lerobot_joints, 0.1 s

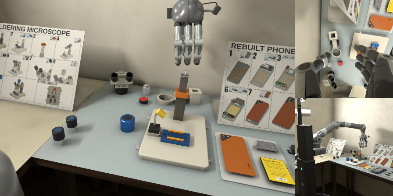R joints -6 61 -55 58 14 91 111, 730 -257 221, -1 -12 -99, -100 -7 2, 78, tips 0 -52 176, 30 50 178, 0 50 178, -30 50 178. Torso joints 761. Base. Camera 33 -235 407, 87 13 -47, 18 -98 5
{"j1.pos": -5.8, "j2.pos": 61.0, "j3.pos": -55.2, "j4.pos": 58.1, "j5.pos": 13.8, "j6.pos": 91.1, "j7.pos": 111.1, "grip.pos": 51, "thumb_x.pos": 0.0, "thumb_y.pos": -51.8, "thumb_z.pos": 175.6, "index_x.pos": 30.3, "index_y.pos": 50.1, "index_z.pos": 178.0, "middle_x.pos": 0.0, "middle_y.pos": 49.6, "middle_z.pos": 177.8, "ring_x.pos": -30.3, "ring_y.pos": 49.7, "ring_z.pos": 177.7, "t1.pos": 761.2, "forward.pos": 0.0, "left.pos": 0.0, "turn_left.pos": 0.0}

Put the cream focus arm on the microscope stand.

{"j1.pos": -5.7, "j2.pos": 66.3, "j3.pos": -54.4, "j4.pos": 55.5, "j5.pos": 17.5, "j6.pos": 82.2, "j7.pos": 113.1, "grip.pos": 52, "thumb_x.pos": 0.0, "thumb_y.pos": -52.3, "thumb_z.pos": 175.7, "index_x.pos": 30.3, "index_y.pos": 50.5, "index_z.pos": 178.1, "middle_x.pos": 0.0, "middle_y.pos": 50.0, "middle_z.pos": 177.9, "ring_x.pos": -30.3, "ring_y.pos": 50.2, "ring_z.pos": 177.6, "t1.pos": 761.2, "forward.pos": -0.2, "left.pos": 0.0, "turn_left.pos": 0.0}
